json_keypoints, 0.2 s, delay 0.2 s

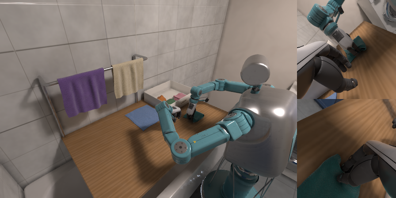R 445 49 24, 2 -31 -95, -7 95 -31, 1, tips 15 34 126, 21 50 125, 4 50 126. L 462 230 102, 2 -24 -97, -8 97 -24, 28, tips 15 -25 124, 21 -68 125, 4 -69 125. Base. Camera -18 922 762, 64 -57 -51, -67 -74 -1
{"right": {"points": [442.5, 85.5, 138.3, 446.1, 38.5, 27.5, 444.6, 58.7, 20.9], "thumb": [14.8, 33.5, 125.6], "index": [21.0, 49.8, 125.5], "middle": [4.0, 49.9, 126.1]}, "left": {"points": [459.5, 258.7, 218.6, 460.3, 253.2, 96.3, 464.0, 206.4, 108.0], "thumb": [14.9, -25.2, 124.4], "index": [21.2, -68.4, 125.4], "middle": [4.0, -68.9, 124.9]}, "base": [0.0, 0.0, 0.000]}

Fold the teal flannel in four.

{"right": {"points": [442.8, 81.0, 148.8, 446.4, 34.7, 37.7, 445.0, 53.7, 31.5], "thumb": [15.9, 48.5, 121.1], "index": [20.0, 40.9, 122.2], "middle": [4.7, 44.9, 123.2]}, "left": {"thumb": [14.7, -25.1, 124.2], "index": [20.6, -68.9, 124.8], "middle": [4.1, -68.4, 124.8]}, "base": [0.2, 0.1, 0.000]}
